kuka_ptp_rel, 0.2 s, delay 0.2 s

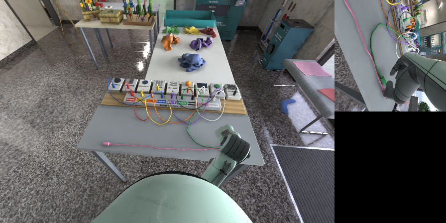R joints 37 3 137 10 -99 -62, 452 -259 38, 7 -55 -83, 95 30 -12, 8, tips 22 37 129, 23 76 131, 8 52 89, -14 48 80. Torso joints 503. Base. Camera 106 8 678, 63 7 -77, 11 -99 0

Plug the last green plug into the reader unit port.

PTP_REL {A1 -2.76, A2 -4.32, A3 0.09, A4 -4.95, A5 9.07, A6 -2.59}
GRIP(8.8)
